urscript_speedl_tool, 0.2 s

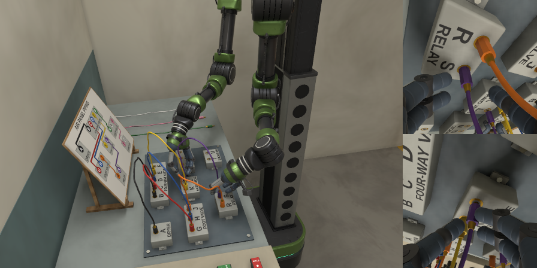R -112 740 894, 11 87 -49, 79 22 57, 11, tips 0 -14 146, 12 14 147, -12 15 146. L 25 742 793, -41 86 29, -83 -22 -51, 40, tips 0 29 146, 12 -28 146, -12 -28 146. Base. Camera 822, -3 54 84, 100 6 0

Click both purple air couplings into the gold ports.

speedl(in_tool([-0.001, -0.005, 0.002, 0.00, 0.00, 0.00]), a=5) # right
rq_move(249) # right
set_thumb([0.000, 0.019, 0.000]) # right
set_index([0.000, -0.014, 0.001]) # right
set_middle([0.000, -0.011, 0.000]) # right
speedl(in_tool([0.000, 0.000, 0.000, 0.00, 0.00, 0.00]), a=5) # left
rq_move(173) # left
set_thumb([0.000, 0.000, 0.000]) # left
set_index([0.000, 0.000, 0.000]) # left
set_middle([0.000, 0.000, 0.000]) # left
set_base([0.000, 0.000, 0.00])
